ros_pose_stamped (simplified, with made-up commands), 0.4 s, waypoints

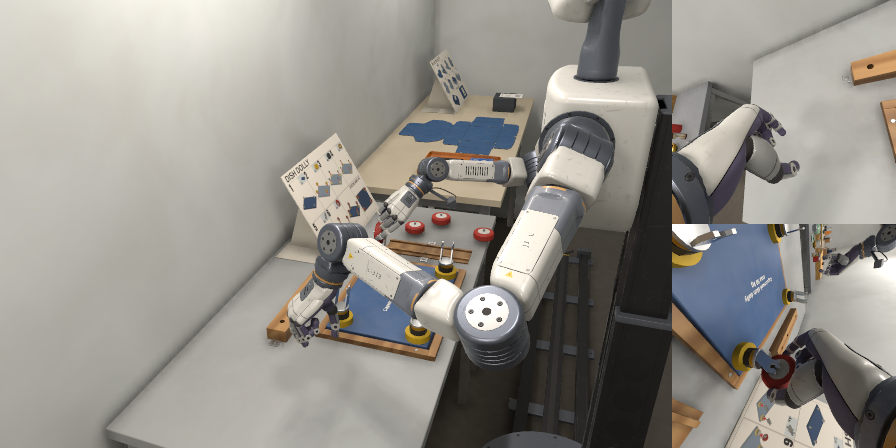R 531 -152 115, 67 4 -74, -6 100 0, 37, tips 16 11 125, 16 81 125, 6 45 63, -10 43 56, -22 42 50. L 491 380 146, -21 -12 -97, -86 -46 25, 30, tips 15 -16 124, 15 -78 125, 6 -44 74, -10 -40 66, -21 -39 59. Base. Camera 88 1218 847, 35 -83 -44, -93 -37 -4
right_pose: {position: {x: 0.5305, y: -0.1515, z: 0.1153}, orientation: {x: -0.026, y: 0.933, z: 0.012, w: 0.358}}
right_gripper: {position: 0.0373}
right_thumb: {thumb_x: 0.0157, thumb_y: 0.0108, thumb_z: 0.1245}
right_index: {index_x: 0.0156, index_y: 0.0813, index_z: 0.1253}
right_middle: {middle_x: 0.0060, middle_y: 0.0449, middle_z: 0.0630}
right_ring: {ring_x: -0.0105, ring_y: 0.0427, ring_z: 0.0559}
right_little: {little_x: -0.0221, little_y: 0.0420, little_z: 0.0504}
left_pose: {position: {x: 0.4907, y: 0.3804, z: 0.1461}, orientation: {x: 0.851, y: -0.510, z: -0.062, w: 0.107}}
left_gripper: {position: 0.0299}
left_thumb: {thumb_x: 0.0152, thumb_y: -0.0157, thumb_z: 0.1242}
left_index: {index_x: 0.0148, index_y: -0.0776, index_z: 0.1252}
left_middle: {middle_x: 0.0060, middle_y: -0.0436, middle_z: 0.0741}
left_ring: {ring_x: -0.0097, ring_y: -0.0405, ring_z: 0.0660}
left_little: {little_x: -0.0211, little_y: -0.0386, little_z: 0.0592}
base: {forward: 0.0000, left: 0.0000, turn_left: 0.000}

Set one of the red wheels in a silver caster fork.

right_pose: {position: {x: 0.5304, y: -0.1512, z: 0.1067}, orientation: {x: -0.024, y: 0.933, z: 0.007, w: 0.360}}
right_gripper: {position: 0.0217}
right_thumb: {thumb_x: 0.0161, thumb_y: 0.0308, thumb_z: 0.1215}
right_index: {index_x: 0.0169, index_y: 0.0632, index_z: 0.1230}
right_middle: {middle_x: 0.0060, middle_y: 0.0449, middle_z: 0.0629}
right_ring: {ring_x: -0.0107, ring_y: 0.0430, ring_z: 0.0558}
right_little: {little_x: -0.0216, little_y: 0.0419, little_z: 0.0509}
left_pose: {position: {x: 0.4904, y: 0.3803, z: 0.1461}, orientation: {x: 0.851, y: -0.510, z: -0.062, w: 0.107}}
left_gripper: {position: 0.0296}
left_thumb: {thumb_x: 0.0152, thumb_y: -0.0163, thumb_z: 0.1242}
left_index: {index_x: 0.0148, index_y: -0.0775, index_z: 0.1252}
left_middle: {middle_x: 0.0062, middle_y: -0.0438, middle_z: 0.0731}
left_ring: {ring_x: -0.0098, ring_y: -0.0407, ring_z: 0.0659}
left_little: {little_x: -0.0207, little_y: -0.0386, little_z: 0.0592}
